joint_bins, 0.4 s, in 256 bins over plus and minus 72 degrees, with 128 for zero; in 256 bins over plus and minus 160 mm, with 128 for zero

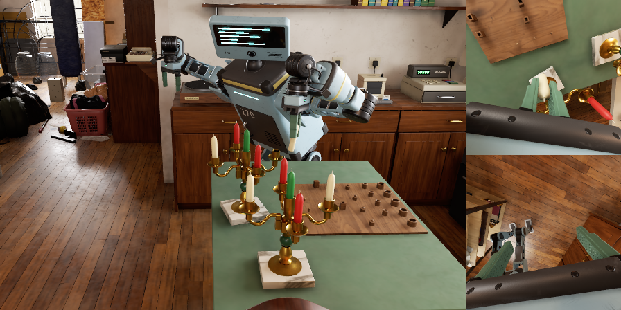R joints 158 83 -92 127 -63 115 -130, 320 -388 234, 0 0 -100, 0 -100 0, 110. L joints -18 103 79 92 94 -115 -52, 434 541 273, 11 9 -99, 90 41 14, 17. Torso joints 366. Base. Camera 1362 1376 702, -58 -72 -38, -78 63 1

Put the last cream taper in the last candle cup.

128 128 128 128 128 128 128 255 138 148 105 114 141 130 135 29 128 128 128 128
